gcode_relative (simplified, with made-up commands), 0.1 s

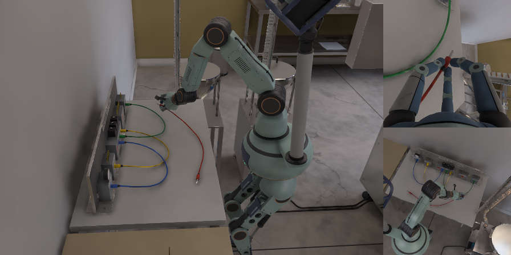R 454 -296 931, 45 -67 -59, -52 -73 43, 13, tips 0 -14 151, 13 8 147, -12 9 152. Base. Camera 437 1266 1856, -7 -82 -57, -100 7 2

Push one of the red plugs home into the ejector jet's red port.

G91 G1 X12.2 Y6.2 Z0.3 A0.5 B0.4 C4.0 S0.2
